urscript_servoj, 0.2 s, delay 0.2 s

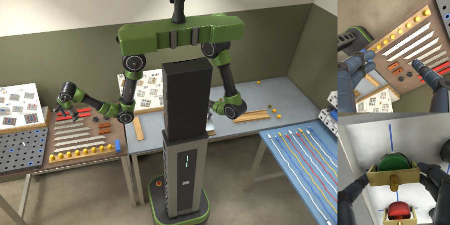R joints -26 -37 113 -35 -95 -59, 192 -236 91, 1 0 -100, 4 100 0, 79, tips 0 -48 145, 12 47 147, -12 48 147. L joints 86 8 126 24 -100 153, 150 635 379, 0 0 -100, 67 74 0, 64, tips 0 41 145, 12 -40 146, -12 -40 146. Torso joints 836. Base. Camera -1062 320 1423, 71 -17 -68, -25 -97 -2
servoj([-0.4468, -0.6494, 1.9684, -0.6066, -1.6654, -1.0332]) # right
rq_move(96) # right
set_thumb([0.000, -0.048, 0.145]) # right
set_index([0.012, 0.047, 0.147]) # right
set_middle([-0.012, 0.048, 0.147]) # right
servoj([1.5065, 0.1396, 2.2013, 0.4168, -1.7451, 2.6689]) # left
rq_move(126) # left
set_thumb([0.000, 0.041, 0.145]) # left
set_index([0.012, -0.040, 0.146]) # left
set_middle([-0.012, -0.040, 0.146]) # left
set_torso([0.836])
set_base([0.000, 0.000, 0.0000])

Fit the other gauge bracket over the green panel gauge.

servoj([-0.4418, -0.6463, 1.9615, -0.6076, -1.6593, -1.0353]) # right
rq_move(126) # right
set_thumb([0.000, -0.030, 0.144]) # right
set_index([0.012, 0.033, 0.146]) # right
set_middle([-0.012, 0.034, 0.146]) # right
set_index([0.012, -0.040, 0.147]) # left
set_base([0.000, 0.000, 0.0001])
